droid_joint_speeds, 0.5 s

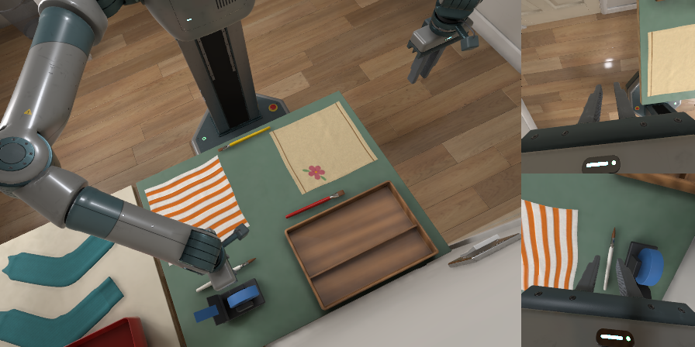R joints 93 32 -118 82 -83 64 -46, 683 -244 851, 0 0 -100, 100 5 0, 36. L joints 99 78 -106 122 -93 82 -136, 459 442 959, 0 0 -100, 0 -100 0, 26. Torso joints 739. Base. Camera 841 -117 1702, -39 6 -92, 41 91 -11

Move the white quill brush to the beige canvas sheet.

[-0.15, -0.06, 0.00, -0.16, -0.04, -0.09, -0.06, 0.72, 0.00, 0.00, 0.00, 0.00, 0.00, 0.00, 0.00, 0.80, 0.000, 0.000, 0.000, 0.000]
